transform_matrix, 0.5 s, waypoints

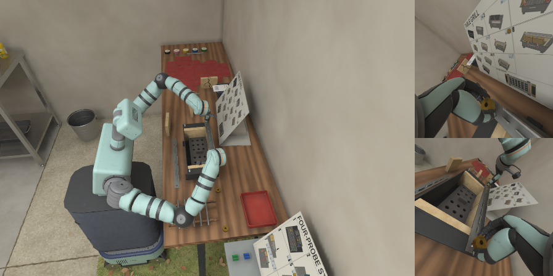R 577 -111 1003, 0 0 -100, 31 95 0, 20, tips 12 23 104, 20 56 105, 5 55 105. L 573 228 1002, 0 0 -100, -31 -95 0, 20, tips 14 -24 104, 20 -56 105, 5 -56 105. Base. Camera 432 -904 2026, 9 69 -72, 99 -13 0
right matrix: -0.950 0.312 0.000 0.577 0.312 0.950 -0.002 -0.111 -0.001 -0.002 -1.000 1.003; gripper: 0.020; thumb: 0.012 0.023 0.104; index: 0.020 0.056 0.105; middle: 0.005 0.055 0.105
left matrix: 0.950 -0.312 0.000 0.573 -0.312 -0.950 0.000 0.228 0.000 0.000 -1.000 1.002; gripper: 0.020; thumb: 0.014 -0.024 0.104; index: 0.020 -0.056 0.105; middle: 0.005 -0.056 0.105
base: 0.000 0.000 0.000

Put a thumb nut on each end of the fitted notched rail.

right matrix: -0.950 0.312 0.001 0.574 0.312 0.950 -0.003 -0.111 -0.002 -0.003 -1.000 1.004; gripper: 0.004; thumb: 0.013 0.037 0.100; index: 0.019 0.048 0.103; middle: 0.005 0.050 0.103
left matrix: 0.950 -0.312 0.000 0.573 -0.312 -0.950 0.001 0.228 0.000 -0.001 -1.000 1.002; gripper: 0.005; thumb: 0.013 -0.038 0.100; index: 0.019 -0.050 0.103; middle: 0.005 -0.048 0.102
